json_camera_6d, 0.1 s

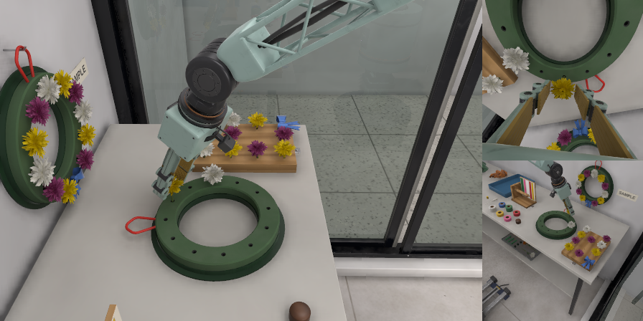R -161 47 900, -36 59 72, -52 52 -68, 59. Base. Camera 655, -1 -80 -61
{"arm": {"position": [-0.161, 0.047, 0.900], "rotation": [0.777, 0.619, -0.118, -0.518, 0.520, -0.680], "gripper": 0.059}, "base": [0.000, 0.000, 0.000]}

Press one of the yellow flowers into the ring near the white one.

{"arm": {"position": [-0.161, 0.057, 0.907], "rotation": [0.776, 0.620, -0.117, -0.518, 0.520, -0.680], "gripper": 0.059}, "base": [0.000, 0.000, 0.000]}
